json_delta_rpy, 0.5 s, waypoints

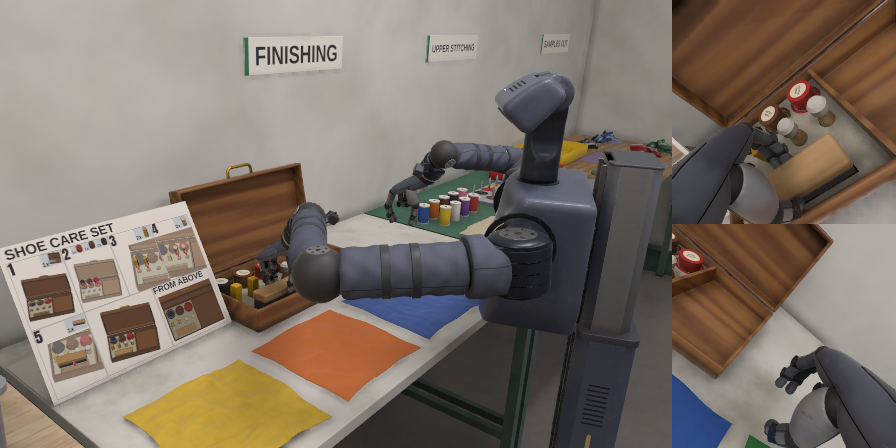R 379 -350 156, -1 0 -100, 95 -31 -1, 38, tips 15 20 124, 23 73 126, 6 73 125, -10 40 66, -21 39 59. L 597 -10 68, -1 0 -100, -93 38 1, 38, tips 15 -19 124, 24 -72 126, 6 -72 125, -10 -43 56, -22 -42 51. Base. Camera 85 1201 680, 28 -90 -33, -95 -31 3

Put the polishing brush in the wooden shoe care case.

{"right": {"position": {"x": -0.1, "y": -0.1, "z": 0.0}, "thumb": {"thumb_x": -0.1, "thumb_y": 0.1, "thumb_z": 0.0}, "middle": {"middle_x": 0.0, "middle_y": 0.1, "middle_z": 0.0}, "ring": {"ring_x": -0.1, "ring_y": 0.6, "ring_z": -0.1}, "little": {"little_x": 0.8, "little_y": 0.1, "little_z": 0.1}}, "left": {"position": {"x": 0.2, "y": -0.2, "z": -4.0}, "grip": 0.25, "thumb": {"thumb_x": 1.7, "thumb_y": -23.1, "thumb_z": -5.2}, "index": {"index_x": -1.1, "index_y": 11.1, "index_z": -2.3}, "middle": {"middle_x": -0.5, "middle_y": 11.7, "middle_z": -3.9}, "ring": {"ring_x": -0.1, "ring_y": -0.3, "ring_z": -0.2}, "little": {"little_x": 0.5, "little_y": 0.4, "little_z": 0.4}}, "base": {"forward": -0.2, "left": 0.0, "turn_left": 0.0}}
